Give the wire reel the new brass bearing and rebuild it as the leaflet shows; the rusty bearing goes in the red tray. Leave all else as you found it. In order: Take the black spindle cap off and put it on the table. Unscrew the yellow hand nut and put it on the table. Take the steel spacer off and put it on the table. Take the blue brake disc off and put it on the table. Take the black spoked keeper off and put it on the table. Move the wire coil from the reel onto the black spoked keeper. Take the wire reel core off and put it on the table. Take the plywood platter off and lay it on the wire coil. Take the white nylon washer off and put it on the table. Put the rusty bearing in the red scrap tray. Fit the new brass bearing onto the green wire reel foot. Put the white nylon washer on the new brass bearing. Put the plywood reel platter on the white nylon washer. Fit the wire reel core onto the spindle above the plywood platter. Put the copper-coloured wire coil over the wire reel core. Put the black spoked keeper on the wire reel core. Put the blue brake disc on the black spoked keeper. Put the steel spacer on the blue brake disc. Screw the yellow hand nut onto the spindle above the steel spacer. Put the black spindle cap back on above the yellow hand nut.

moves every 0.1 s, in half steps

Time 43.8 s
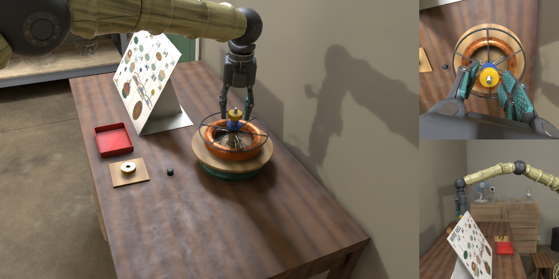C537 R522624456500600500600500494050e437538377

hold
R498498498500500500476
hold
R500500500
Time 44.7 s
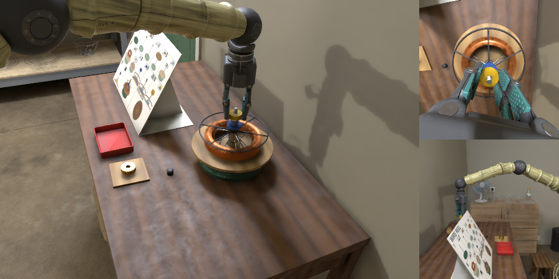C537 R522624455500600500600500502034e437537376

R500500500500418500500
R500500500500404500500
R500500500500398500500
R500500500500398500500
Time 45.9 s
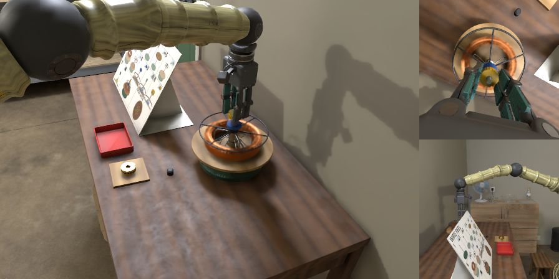C537 R522624456500600500435500576034e447542365

R500500500500398498500
R500500500498398500500
R500500500498398498500e514516486
R500500500500398498500
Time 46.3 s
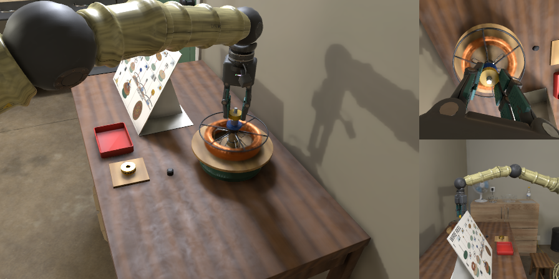C537 R522624456500600500400500507034e449544363

R500500498500398498500
R500500498500398498500
R500500498500398500500
R500500498500398500500
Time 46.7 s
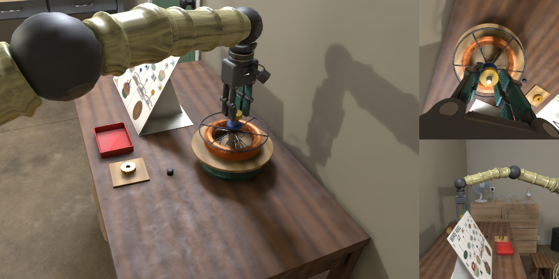C537 R522624456500600500424499435034e451547361

R500500498500398498500
R500500498500398498500e514512486
R500500498500398500500
R500500498500400500500
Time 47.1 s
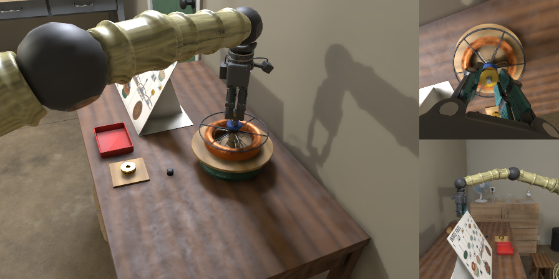C537 R522624456500600500493500400034e454549358

R500502500500414500500
R500500500500432500500
R500494498500462500500
R500488498500488500500
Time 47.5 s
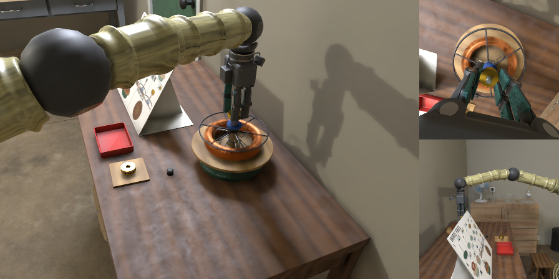C537 R522623456499600500543500409034e454551358

hold
R500494500
hold
hold
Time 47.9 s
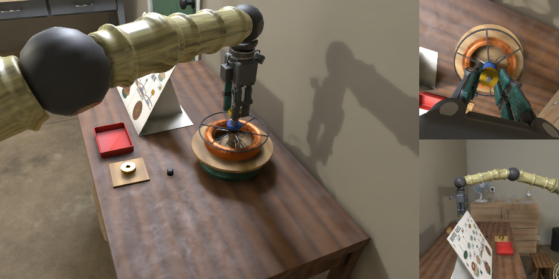C537 R522622456499600500543500410034e454550358

R500480500
R499460496
R491444476500502498500e505464464
R483446453500504498500
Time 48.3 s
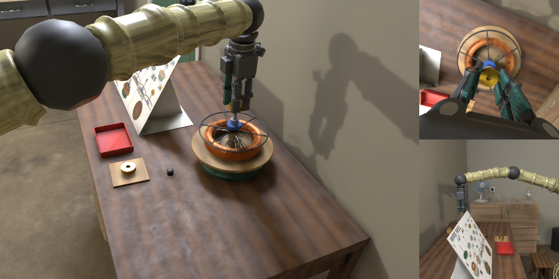C537 R522616454500600500543500410034e454546354

R470468427500506502500
R464500414500508502500
R463522410500508502500
R463530408500508502500e516474393
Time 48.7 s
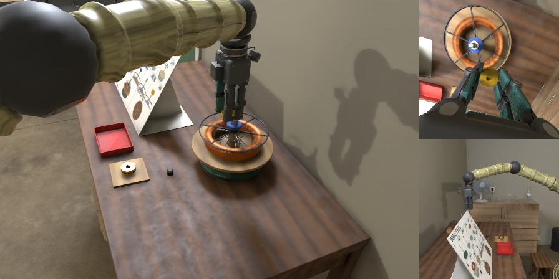C537 R515614436501600500539500408034e458534332

R461536409500508502500e515486399
R462542414498508502500e512494407
R464548418498506502500e508498416
R466554418500506502500
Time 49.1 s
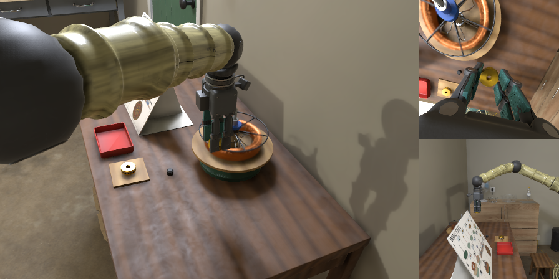C537 R508623417501600500535500406034e461532311

R469560423500508502500
R470564427
R473572435500504502500
R476578444500506502500e509526455
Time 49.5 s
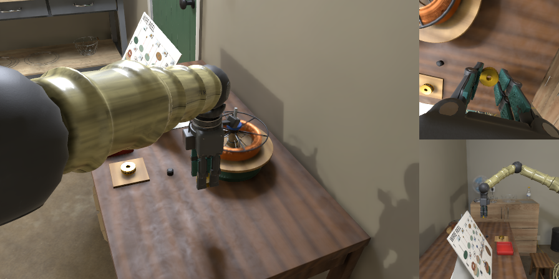C537 R502638400500600501531500405034e462534296

R481586453e513534470
R485590461498502500500e513532484
R489584478e512530500
R493570491
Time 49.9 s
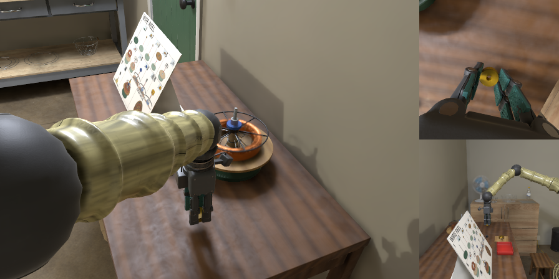C537 R498657392500600500528500404034e465542292

R496546497
R498524500502502500517
R498508500
R498506500500500500500
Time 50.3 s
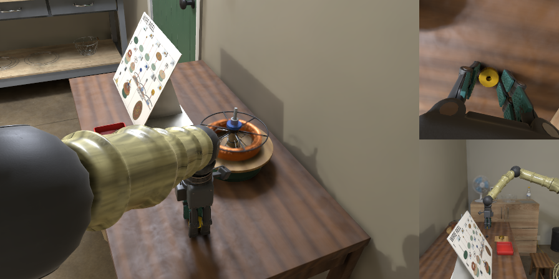C537 R498664392500600500528500404052e466544294

hold
hold
hold
R500480500
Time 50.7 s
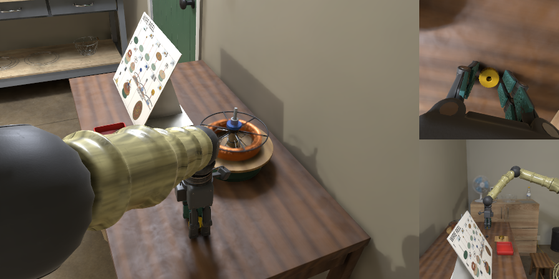C537 R498664392500600500528500404052e466544294

R500458502
R502428510
R505408519500498500486e489472494
R511406534500494500500e489472506
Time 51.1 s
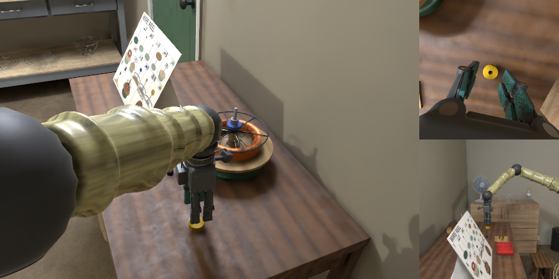C537 R499650394500600500529500404047e464539292

R518414545500494500500e490472527
R522418558498492500500e493478546
R525424566498492500500
R526434573500492500500
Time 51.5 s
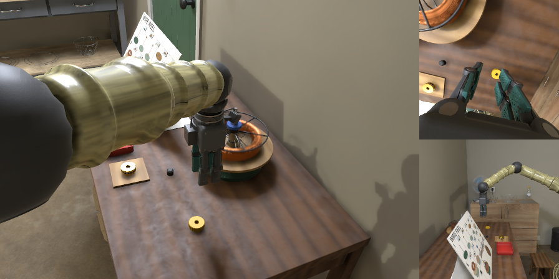C537 R504632406500600500534500406038e462534301

R527440577500490498500
R531446579500490498500
R532450584500490500500
R532456588500488500500e495518588
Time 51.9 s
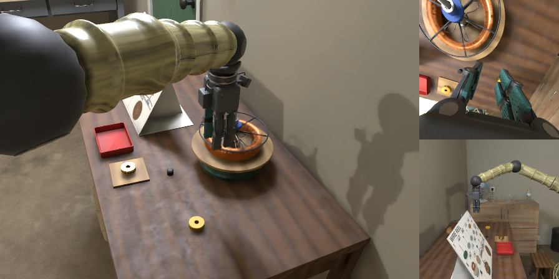C537 R510620423499600500541500409038e460533319

R534464588500488498500
R536472588500488498500
R533476590500488498500
R531488590500490498500
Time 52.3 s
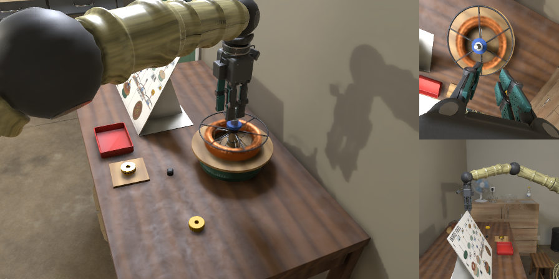C537 R518613443499600499550500413038e457539341

R530500581500490498500
R521516552
R509524522
R503514505
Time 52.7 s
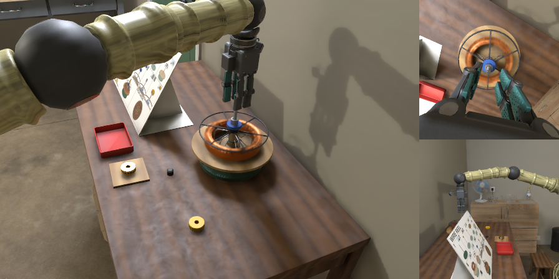C537 R522615455499600499553500415038e453548358

R502502500502498498500
hold
R498500500500500498500
hold
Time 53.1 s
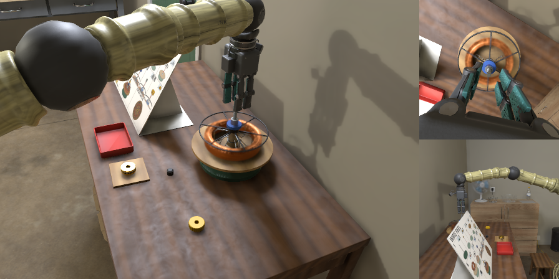C537 R522616456500600500554500416038e454548358

hold
R500498500
hold
R498502500
R498518500
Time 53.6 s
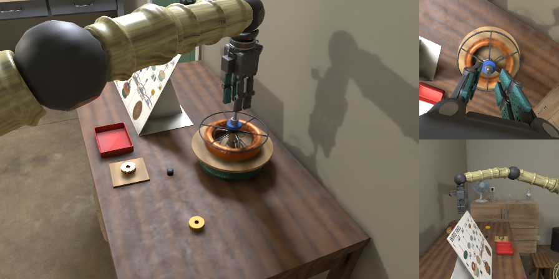C537 R522616455500600500554500416037e454548357

R500536500
R500552500
R500558500e512530498
R500544500
